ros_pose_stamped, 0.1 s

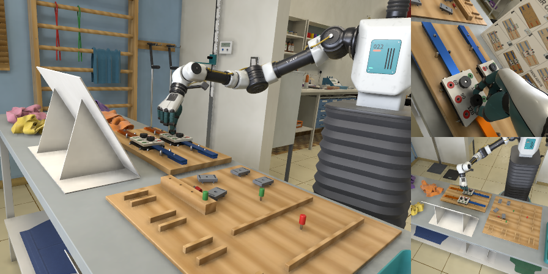R 472 -580 60, 0 0 -100, 94 33 0, 6, tips 6 33 125, 24 63 126, 6 45 70, -10 42 62, -22 40 56. Base. Camera 1242 216 315, -75 -62 -24, -65 76 7
pose: {position: {x: 0.4715, y: -0.5804, z: 0.0600}, orientation: {x: -0.577, y: -0.817, z: 0.000, w: 0.000}}
gripper: {position: 0.0060}
thumb: {thumb_x: 0.0064, thumb_y: 0.0331, thumb_z: 0.1247}
index: {index_x: 0.0242, index_y: 0.0632, index_z: 0.1256}
middle: {middle_x: 0.0063, middle_y: 0.0451, middle_z: 0.0703}
ring: {ring_x: -0.0098, ring_y: 0.0422, ring_z: 0.0617}
little: {little_x: -0.0216, little_y: 0.0404, little_z: 0.0558}
base: {forward: 0.0000, left: 0.0000, turn_left: 0.000}

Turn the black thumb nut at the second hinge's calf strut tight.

pose: {position: {x: 0.4715, y: -0.5808, z: 0.0596}, orientation: {x: -0.577, y: -0.817, z: 0.001, w: 0.000}}
gripper: {position: 0.0000}
thumb: {thumb_x: 0.0184, thumb_y: 0.0441, thumb_z: 0.1207}
index: {index_x: 0.0191, index_y: 0.0521, index_z: 0.1217}
middle: {middle_x: 0.0063, middle_y: 0.0450, middle_z: 0.0704}
ring: {ring_x: -0.0099, ring_y: 0.0422, ring_z: 0.0619}
little: {little_x: -0.0210, little_y: 0.0404, little_z: 0.0550}
base: {forward: 0.0000, left: 0.0000, turn_left: -0.001}
